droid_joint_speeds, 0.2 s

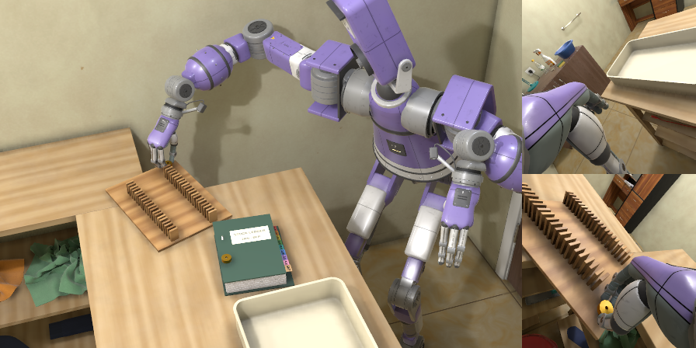R joints 120 115 -99 98 103 -42 -22, 341 -586 26, 0 0 -100, 100 -4 0, 17, tips 15 29 124, 23 62 125, 6 60 125, -10 41 59. L joints 91 77 -26 137 73 -102 62, 421 299 205, 0 0 -100, -97 -25 0, 96, tips 15 12 123, 21 -106 124, 4 -106 125, -13 -107 122. Torso joints 318. Base. Camera 1642 659 1378, -64 -45 -62, -55 83 -4

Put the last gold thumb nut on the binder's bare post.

[-0.02, 0.04, 0.28, 0.03, 0.04, -0.27, -0.01, 0.98, -0.002, 0.006, 0.000, 0.000, 0.000, 0.000, 0.000, 0.000, 0.000, 0.000, 0.003, -0.005, 0.00, 0.00, 0.00, 0.00, 0.00, 0.00, 0.00, 0.00, 0.000, 0.000, 0.000, 0.000, 0.000, 0.000, 0.000, 0.000, 0.000, 0.000, 0.000, 0.000, 0.000, 0.000, 0.000, 0.00]
